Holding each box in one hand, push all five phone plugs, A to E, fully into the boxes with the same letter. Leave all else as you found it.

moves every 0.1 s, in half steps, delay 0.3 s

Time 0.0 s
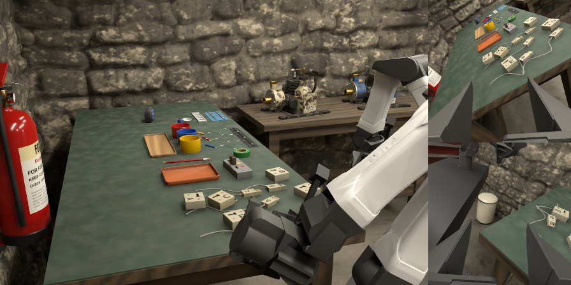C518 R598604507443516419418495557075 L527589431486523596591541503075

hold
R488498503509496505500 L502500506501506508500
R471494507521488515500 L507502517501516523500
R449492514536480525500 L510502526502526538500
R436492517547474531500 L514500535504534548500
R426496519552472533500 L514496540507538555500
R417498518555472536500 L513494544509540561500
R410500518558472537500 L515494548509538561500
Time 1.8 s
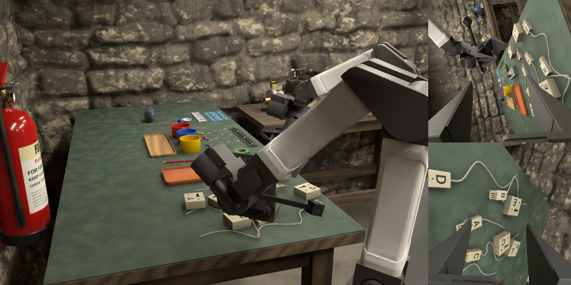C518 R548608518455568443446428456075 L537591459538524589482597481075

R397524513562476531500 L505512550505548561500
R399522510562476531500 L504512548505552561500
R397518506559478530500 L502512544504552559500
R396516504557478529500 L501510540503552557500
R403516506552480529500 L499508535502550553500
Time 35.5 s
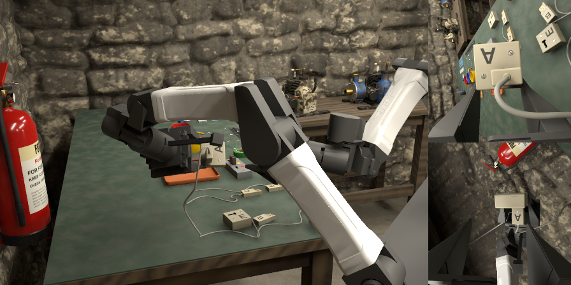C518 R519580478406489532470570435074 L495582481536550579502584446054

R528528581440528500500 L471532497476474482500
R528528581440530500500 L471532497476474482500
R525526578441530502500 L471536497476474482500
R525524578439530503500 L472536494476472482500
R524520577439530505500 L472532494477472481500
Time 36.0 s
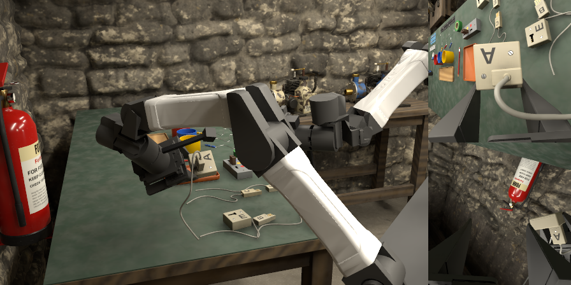C518 R525588500416516552453526416074 L488590481529562573528567431054

R524516572438532505500 L472532494477474481500
R525514568438534505500 L472536494477474481500
R524514566438534505500 L472538494477472481500
R525516563441534504500 L474536495477470481500
R525514563439536503500 L474536495478470483500
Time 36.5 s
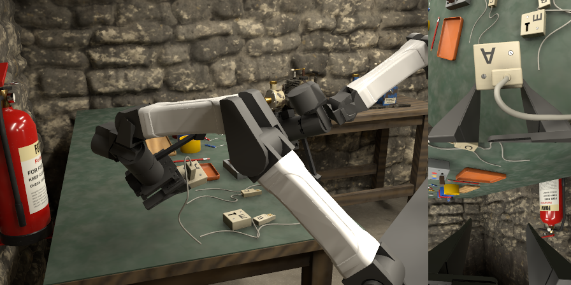C518 R531598518431544557432486428074 L482597480523572565551548429054

R525516563439538503500 L474536493478472483500
R522524562438538501500 L476536492479472485500
R525536557438538496500 L478538494479472485500
R527540556438538495500 L477540492481472484500
R527538558438540495500 L477546492481472484500
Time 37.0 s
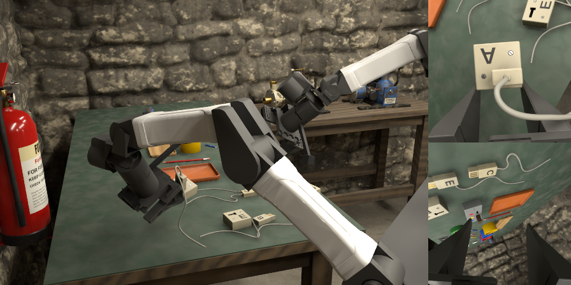C518 R537603534445570546417456467074 L477606478520581555572526436054

R525534557438540496500 L480548493480474487500
R523532558438540496500 L482548492480474488500
R524532555441540498500 L481550490483478490500
R524530555441542498500 L486556493487482490500
R525530552441542498500 L495572493492488490500
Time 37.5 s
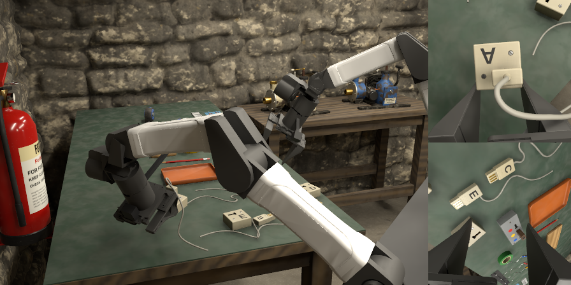C518 R544611547458588520413454519074 L473615477519587545587507451054

R522530551441540498500 L500582494495492493500
R522530549444538499500 L502576495
R520528546446536500500 L502562495
R518524540452532499500 L502542495
R515520533461528498500 L502536495497498499521
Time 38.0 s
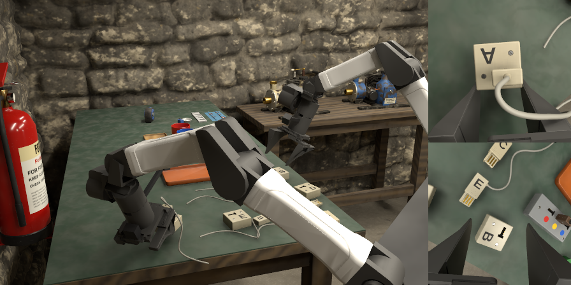C518 R549617560461591489427476565074 L470628475519590539592497462054

R510514520476518499500 L501536491494498500500
R506510509
R501506504494502500500
hold
hold
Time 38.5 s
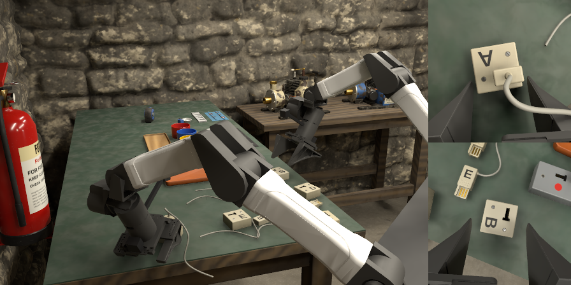C518 R553622568456584469446502584074 L472633475522588541592495462075

hold
hold
hold
hold
hold
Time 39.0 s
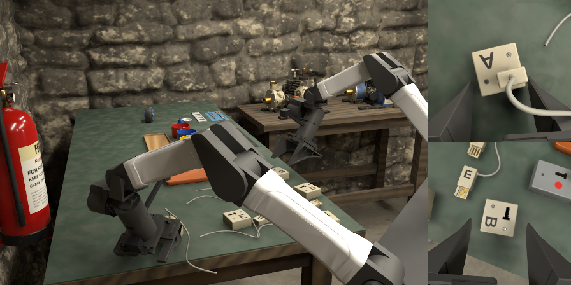C518 R553622569456584468446504584074 L472633475522588541592495462075

hold
hold
hold
hold
hold
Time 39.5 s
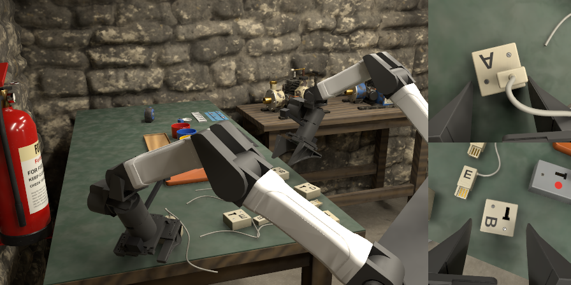C518 R553622569456584468446504584074 L472633475522588541592495462075

R500510500497500499500 L490534491
R506532498499500496500 L487506468496500501500
R509554496498498494500 L486476443498502501500
R511564496 L472454419498500501500
R509560496496498495500 L460436415500500506500
R507548497 L469432433506514515500
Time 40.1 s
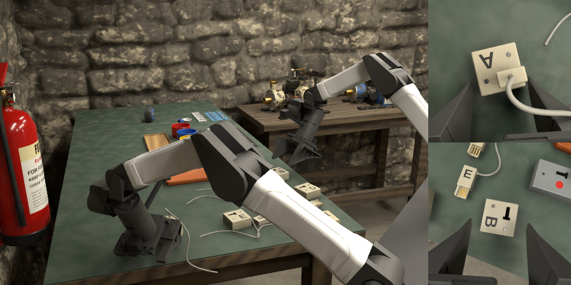C518 R553622568456584468446504584074 L471633475522588542592495462075

R504538500 L492432454510530524500
L513440469513544527500
L531448479513552527500
L544462487512558525500
L553470492512562525500
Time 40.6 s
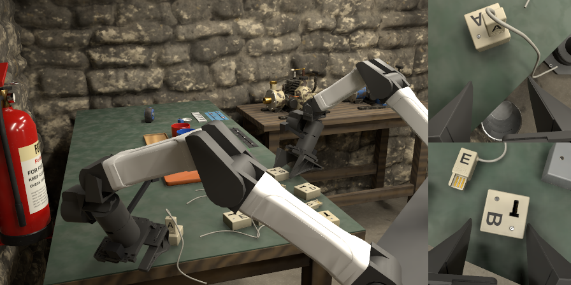C518 R555632568458584466445507583074 L468625458524588541590496456075

L558474501512564525500
L559474509513566527500
L558474516515566526500
L554474522515566528500
L553474526515568528500
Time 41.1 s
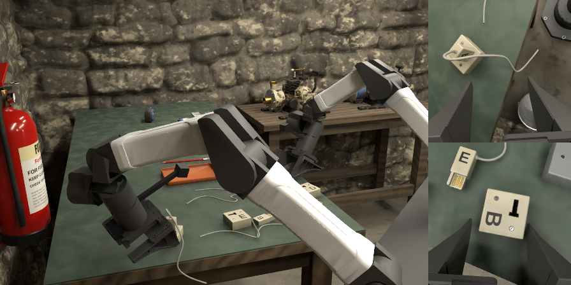C518 R554633568458584466445506583074 L476617455523588540559520422075

L556476527515568528500
L556478532515568528500
L554480534515568526500
L551482538517568526500
L548484539517568526500
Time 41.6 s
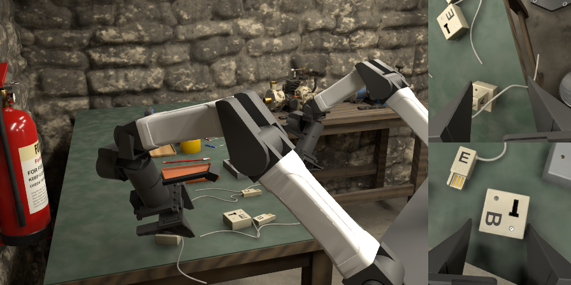C518 R554633568458584466445506583074 L491612460526589537497540408075

L546486540519568527500
L544486541522570528500
L543492539521568526500
L543502537520568524500
L544512536520570522500
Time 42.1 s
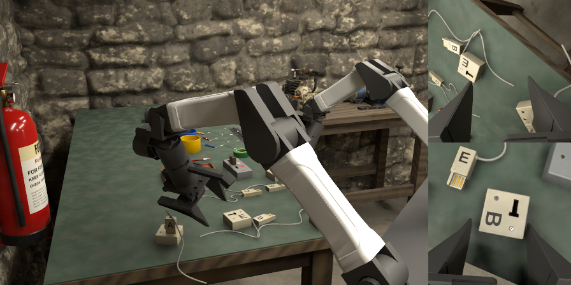C518 R554633568458584466445506583074 L502612468530589533447545428075

L542518535519572520500
L542518535517572521500
L540522536517572521500
L541528538517572521500
L541532538516570519472
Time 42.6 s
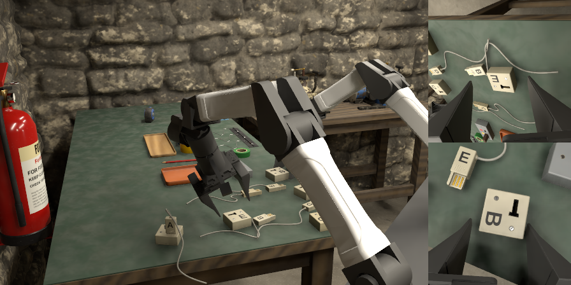C518 R554633568458584466445506583074 L514614478533589530409538485075

L540536536514570518500
L536536537513568516500
L533538534513566516500
L530536533513562516500
L527530530512556515500
